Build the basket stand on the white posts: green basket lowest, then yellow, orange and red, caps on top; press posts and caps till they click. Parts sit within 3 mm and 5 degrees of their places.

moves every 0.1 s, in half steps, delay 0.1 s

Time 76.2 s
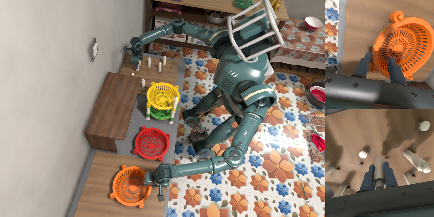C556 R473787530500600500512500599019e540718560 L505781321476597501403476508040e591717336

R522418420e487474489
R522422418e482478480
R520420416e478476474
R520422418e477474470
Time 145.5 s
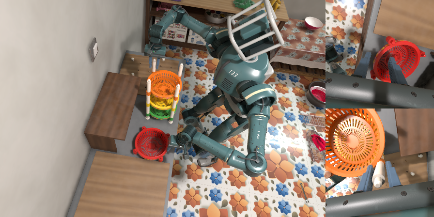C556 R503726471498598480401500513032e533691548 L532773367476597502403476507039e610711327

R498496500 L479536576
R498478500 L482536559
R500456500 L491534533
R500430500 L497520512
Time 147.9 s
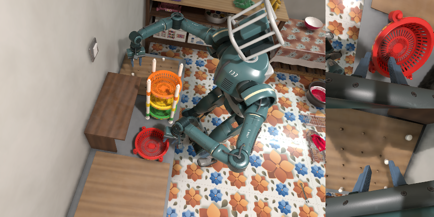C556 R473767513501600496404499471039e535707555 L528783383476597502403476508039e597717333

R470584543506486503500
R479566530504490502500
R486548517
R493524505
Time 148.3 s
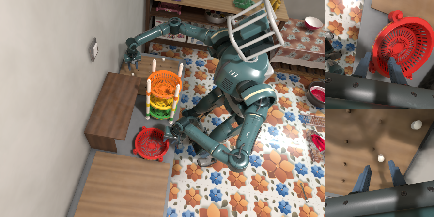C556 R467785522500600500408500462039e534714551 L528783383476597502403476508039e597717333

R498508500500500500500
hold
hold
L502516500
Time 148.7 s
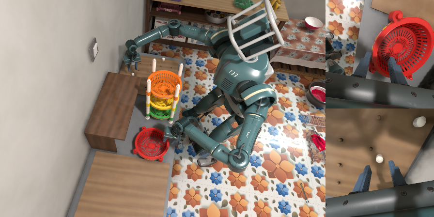C556 R466788522500600500408500461039e533715550 L528783383476597502403476508039e597717333

L502532498
L504544498
L504546498500498502500e498510504
L504542500e498510504
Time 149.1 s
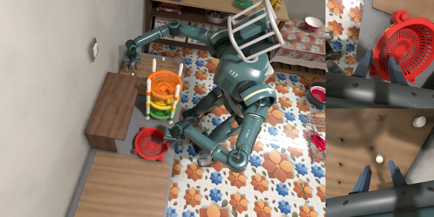C556 R466788522500600500408500462039e533715550 L528788383476597502403476508039e597719333

L500530500
L500516500
hold
hold
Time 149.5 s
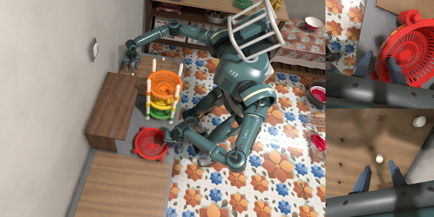C556 R466788522500600500408500462039e533715550 L529795383476597502403476507039e597721334

L500500500500500500460
hold
hold
hold
hold
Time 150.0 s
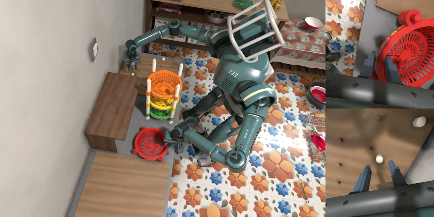C556 R466788522500600500408500462039e533715550 L529795383476597502403476507021e597721334

hold
L500496502
L500480502
L500458504
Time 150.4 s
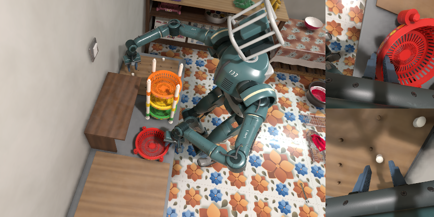C556 R466788522500600500408500462039e533715550 L529794383476597502403476507015e597721334

L499430510
L500410518
L502396524
L503392526
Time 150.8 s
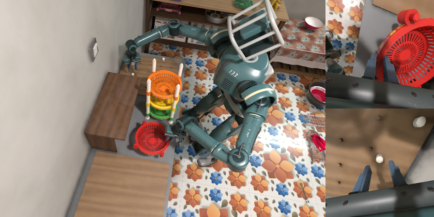C556 R466788522500600500408500462039e533715550 L529779386476597502403476507015e596716333

L501392526500498500500
L501392526
Re500502500 L501392528e479450510
L501392528e479448512
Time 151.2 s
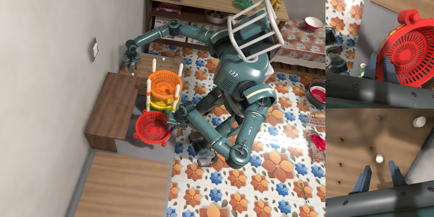C556 R466788522500600500408500462039e533715550 L529756391476597501403476506015e593708334

L501390528500498500500e476446518
R500500500 L501390526
L501390526
L501392526500498502500
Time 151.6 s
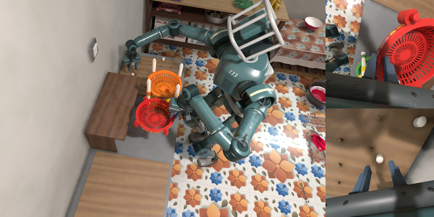C556 R466788522500600500408500462039e533716550 L530733397476597501403476505015e589697337

L501390526
L502392524
L502394524e491430531
L501398526e505412535
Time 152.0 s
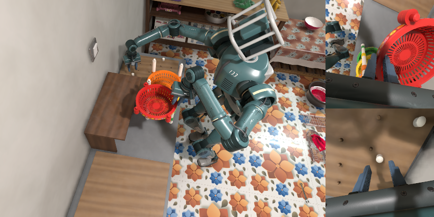C556 R466788522500600500408500462039e533716550 L530711402476597501403476504015e584686343

L503416536500498500500e506414539
L503438549e494440542
L504462559500498502500e482462542
L504476559500496502500e480474540
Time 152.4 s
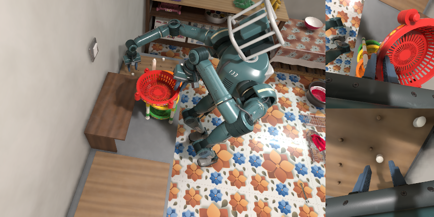C556 R466788522500600500408500462039e533715550 L531695411476597501403476504015e584670351

L505488553e483480534
L504496547
L505500557500498502500
L507500577500496502500
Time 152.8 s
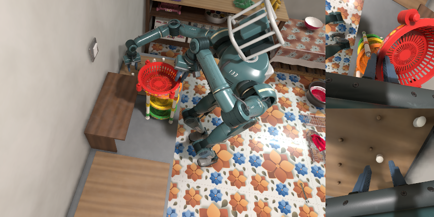C556 R466788522500600500408500462039e533715550 L532693422475597500403475502015e580666359

L509500597500496502500
L510500605502496502500
L509500597502496502500
L506504581502496500500
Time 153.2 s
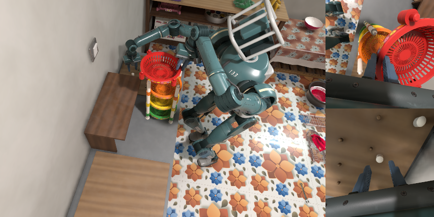C556 R466788522500600500408500462039e533715550 L534693442474597499403474499015e574661372

L505514553
L503524528
L501518510
hold
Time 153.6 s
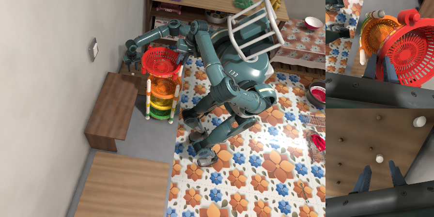C556 R466788522500600500408500462039e533715550 L535696452475597499403475497015e571660382

hold
L512512499
L524524498500498500500
L530532497500498498500
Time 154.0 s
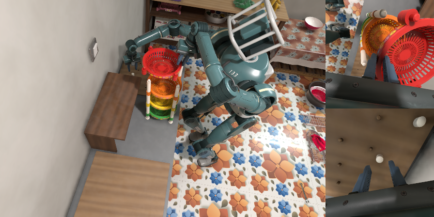C556 R466788522500600500408500462039e533715550 L537698452475597500403475497015e570661382

L530534499e503502490
L520532500498500498500
L512528499
L504528500
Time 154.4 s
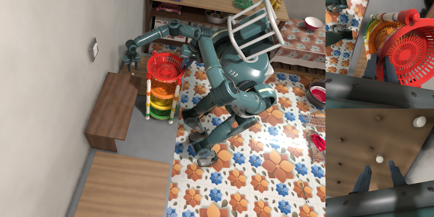C556 R466788522500600500408500462039e533715550 L542705452476597499403476496015e571661379

L500528500
L500526500
L500522500
L500514500
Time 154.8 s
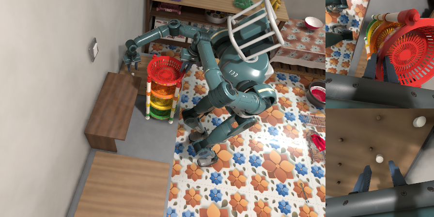C556 R466788522500600500408500462039e533715550 L542710452476597499403476496015e569664379

hold
hold
R500516500 L498504500500500498500
R500532500 L498502500500500498524
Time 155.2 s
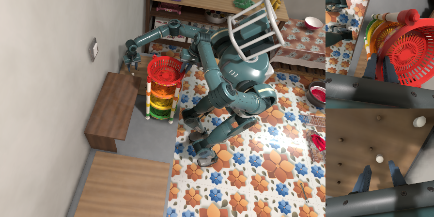C556 R466788522500600500408500462039e533715550 L542710452476597499403476496015e569664378

R500546500
R500550500
R500542500
R500532500500500500460e495508487 L502494500
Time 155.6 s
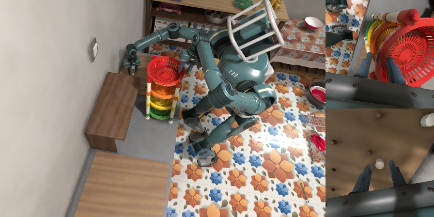C556 R466797522500600500408500462039e533719548 L542711452476597499403476496038e569664378

R500518500 L500478498
L499460494
L496452478
L494454457
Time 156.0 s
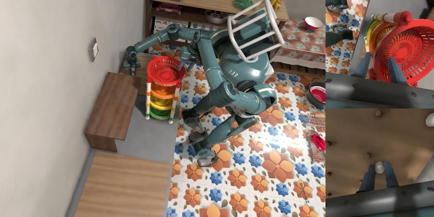C556 R466800522500600500408500462019e532721546 L542705451476597499403476496039e570663378

L490470433
L486488416
L483498402
R500496500 L482500394
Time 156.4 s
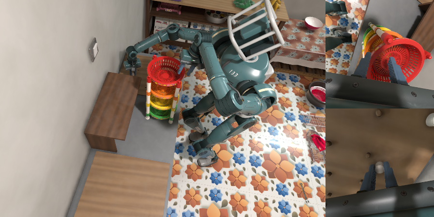C556 R466800522500600500408500462018e532721546 L539700436476597499403476496039e574663369

R500480498 L483502388
R502460496 L482504390e547528428
R509434485 L482504390
R518414476500502498500 L482504390
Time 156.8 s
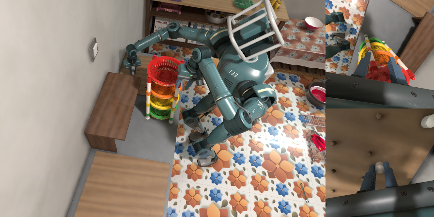C556 R466795522500600500408500462018e533719548 L535700413476597499403476496039e582670353

R526404464 L482506390
R530406459500502500500e506456519 L482506390
R532404455500502500500e508456517 L482504390
R534406455500504498500e503460508 L484504392
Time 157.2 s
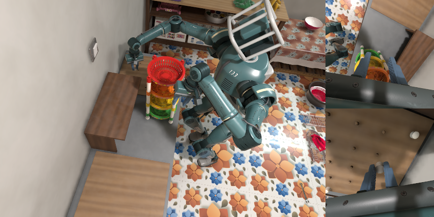C556 R472775514499600500407500463018e534710553 L532701390476597499403476496039e592677341

R534406455e500464500 L482506392
R532404455500502500500e496462496 L480506390
R532404455500502500500 L482506394
R532404455 L483504402
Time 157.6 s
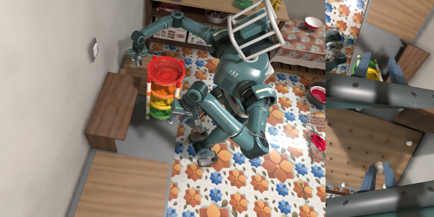C556 R479755505500600500406500465018e535702554 L528702367476597499403476496039e600682335

R533404453500502498500 L487504422
R533404453500502500500 L491502445
R532406455500504500500e494454475 L497502474
R532404455
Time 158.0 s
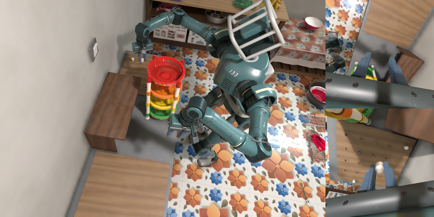C556 R486735495500600500406500466018e534695551 L526703352476597499403476496039e603684332

R530402455 L500498502500500502500
R530404455500502500500e499438466
R532406455500504500500e509420465 L500500500
R535406451500504500500e516414461
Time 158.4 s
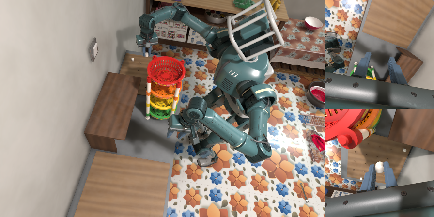C556 R492715486500600500405500468018e533685545 L526703352475597499403475496039e603685332

R540416444e516424455
R546430436500504500500e519430452
R553450425e515444449
R560468415500506500500e507460446
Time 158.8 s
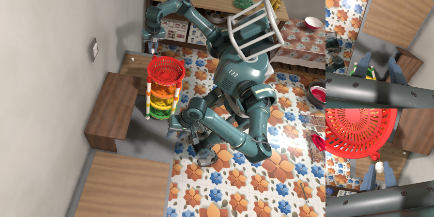C556 R501698473500600500404500470018e537668536 L526703352475597499403475496039e603685332

R563482412e501472444
R563486412500504500500e504476442
R565488410500504500500e506476436
R565488410498506500500e510476433
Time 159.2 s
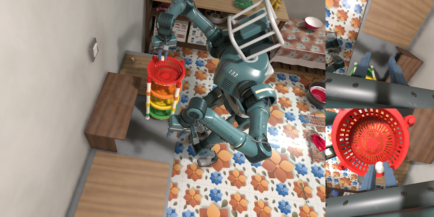C556 R515694455500600501404500473018e538661524 L526703352475597499403475496039e603685332

R563488410498506500500e513478429
R563488412e515480425
R558488421500504500500e517482431
R549492434e518486441
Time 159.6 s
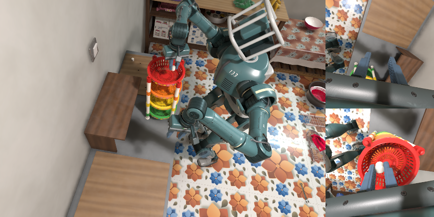C556 R528691436500600500403500476018e541656509 L526703352475597499403475496039e603685332

R530504457
R516514475498502500500
R507512491
hold
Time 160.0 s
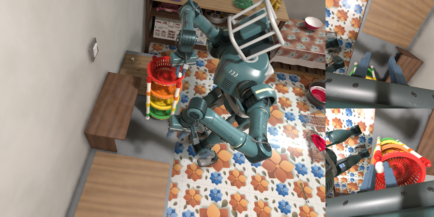C556 R534692428500600500402500478018e543654500 L526703352475597499403475496039e603685332

hold
hold
R502520500
R504536500
R504540500
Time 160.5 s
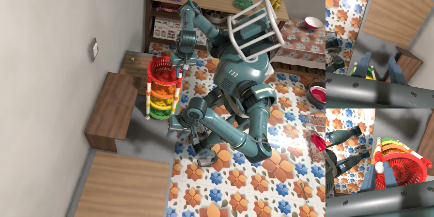C556 R534694428500600500402500479018e543655501 L526703352475597499403475496039e603685332

R502534498
R502530500
R500526500
R500526500e498504502
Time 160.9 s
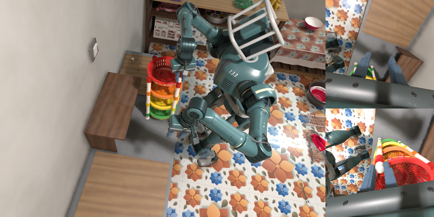C556 R535701428500600500402500479018e540658502 L526703352475597499403475496039e603685332

R500528500
R500530502
R500540502
R498540502
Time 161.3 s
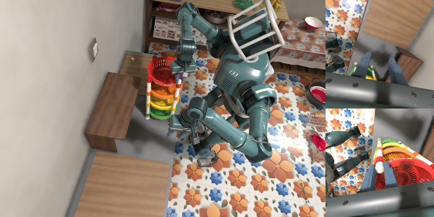C556 R535704428499600499402499479018e540658503 L526703352475597499403475496039e603685332

R498540500504498498500
hold
hold
hold
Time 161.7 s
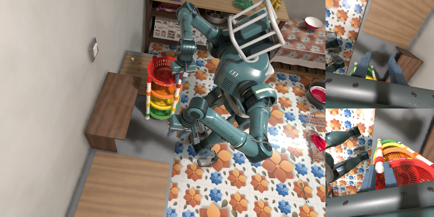C556 R535704428499600499402499479018e540658502 L526703352475597499403475496039e603685332

R498520502
R498502500504500498521
R498498500
hold
hold
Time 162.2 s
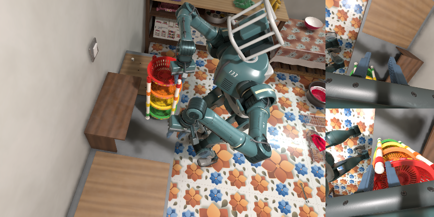C556 R535704428500600500402500479030e540659502 L525703352475597499403475496039e603685332

hold
hold
R500496502
R499482506
R499466512e509484511
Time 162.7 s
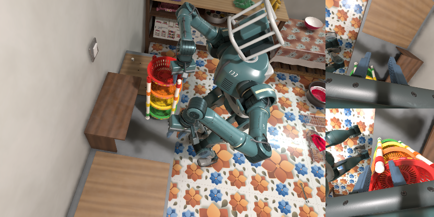C556 R535704428500600500402500478039e540658502 L526703352475597499403475496039e603685332

R497466534498502500500e507484535
R494476560496504500500e502490564
R492490588496506500500e497502592
R490500604496508500500e500510608
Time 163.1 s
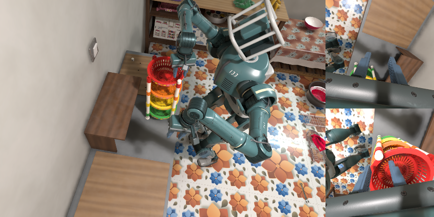C556 R535698435500600499402500480039e541656509 L526703352475597499403475496039e603685332

R489504609496508500500e505516615
R489506611496508498500e511522614
R490506608496508498500
R492508602496508500500
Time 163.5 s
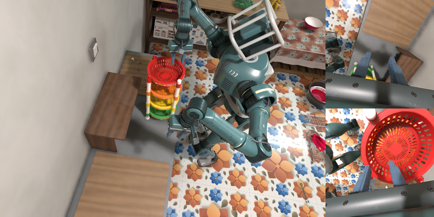C556 R532698457500600495401499485039e542659532 L526703352475597499403475496039e603685332

R494510580498506500500
R494514562498504500500
R495522550
R495532556500502500500e519528552
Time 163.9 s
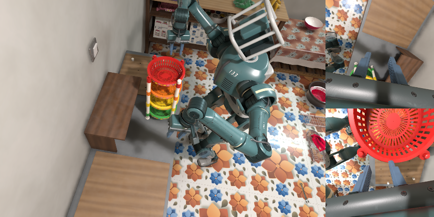C556 R531700474500600493401499490039e545666549 L526703352475597499403475496039e603685332

R494550566498504500500e524540563
R493564572496506500500e529554571
R493576578496506500500
R494578580496506500500
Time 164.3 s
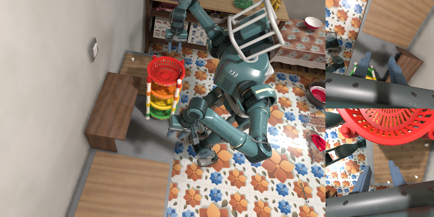C556 R529710487500600491400499493039e549674562 L526703352475597499403475496039e603685332

R494576580496506500500
R494576580498506498500
R492576580498506500500
R492578580498506500500
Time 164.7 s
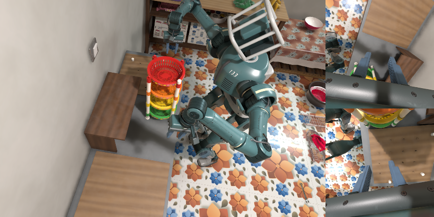C556 R528726504500599488400499497039e559690576 L526703352475597499403475496039e603685332

R492576580496506500500
R492576580496504500500
R492578580498506500500
R493578578498506500500
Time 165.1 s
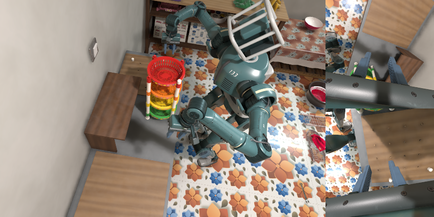C556 R526742521499599485400500501039e574703585 L526703352475597499403475496039e603685332

R493576578498506500500
R492576580496506502500e561536510
R492578582496506502500e556530507
R493576578496506500500e544524504
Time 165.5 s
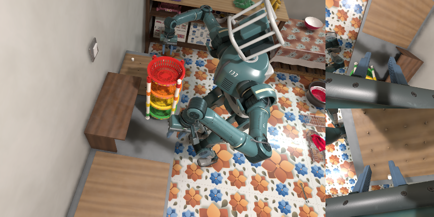C556 R524759538499599483400500506039e587711589 L526703352475597499403475496039e603685332

R493576578498506500500e530516501
R492576580498506500500
R493572576498506500500
R493568568498506500500
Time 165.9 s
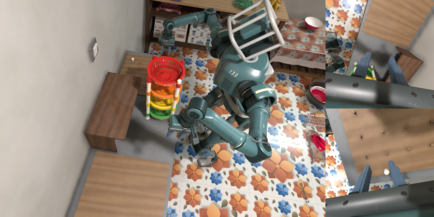C556 R523775554498598481400500510039e594715589 L526703352475597499403475496039e603685332

R495556548
R498540526
R499522510500500502500
hold
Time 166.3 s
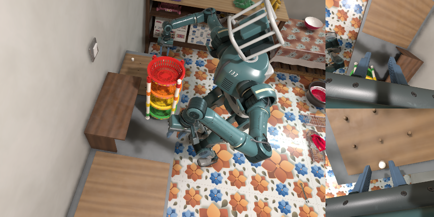C556 R522787565498598480401501512039e594714589 L526703352475597499403475496039e603685332

hold
R500500500
R500502502
R500514504
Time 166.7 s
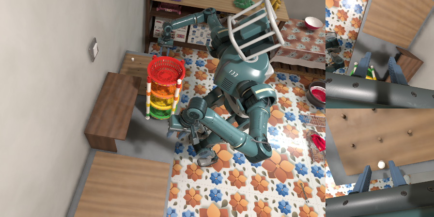C556 R522788565497598480401500512039e594714589 L526703352475597499403475496039e603685332

R499528506e484484500
R500542504e474478500
R500546502e470478499
R500542502
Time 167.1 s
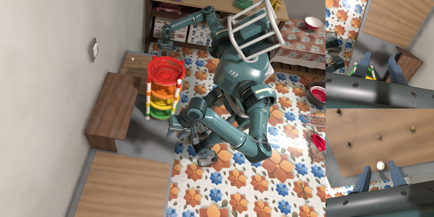C556 R522794566497598480401500512039e592711589 L526703352475597499403475496039e603685332

R500532502
R500516500500500500500
hold
hold
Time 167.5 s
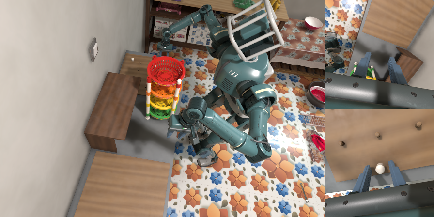C556 R522800566497598480401500512039e588710589 L526703352475597499403475496039e603685332

R500500500500500500460
hold
hold
hold
hold
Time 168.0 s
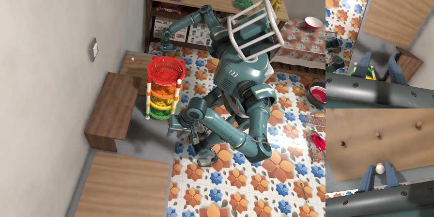C556 R522800566497598480401500512019e588710589 L526703352475597499403475496039e603685332

hold
R500496500
R498480498
R497458492
